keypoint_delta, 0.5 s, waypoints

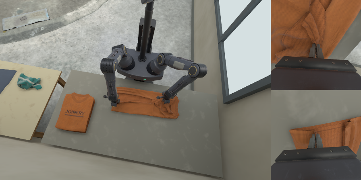R -141 1246 374, 1 100 7, 16 -7 98, 4. L 333 1237 405, 1 100 7, -10 -6 99, 4. Base. Camera 2069, 4 92 38, 100 -4 0

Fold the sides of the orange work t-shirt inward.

R499501499497501475505497526 L500500500498497526503501474 B500500500
